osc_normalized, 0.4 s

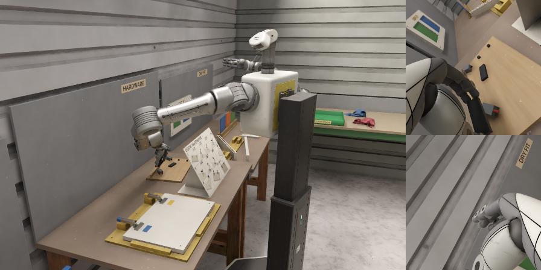R 535 -384 620, 62 77 11, 78 -62 -4, 104, tips 9 -10 133, 25 112 135, 7 113 135, -11 113 131. L 565 234 112, 26 0 -97, -37 92 -10, 56, tips 13 -14 134, 26 -86 135, 7 -86 135, -11 -46 60. Base. Camera -648 1398 809, 59 -75 -31, -79 -61 0

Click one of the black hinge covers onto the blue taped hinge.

[-0.002, 0.003, 0.002, 0.000, 0.000, 0.000, -1.00, 0.000, 0.000, 0.000, 0.000, 0.000, 0.000, 0.000, 0.000, 0.000, 0.000, 0.000, 0.000, -0.334, 0.466, 0.047, 0.084, -0.062, 0.001, 0.22, 0.000, 0.000, 0.000, 0.000, 0.000, 0.000, 0.000, 0.000, 0.000, 0.000, 0.000, 0.000, 0.000, 0.000, 0.000]
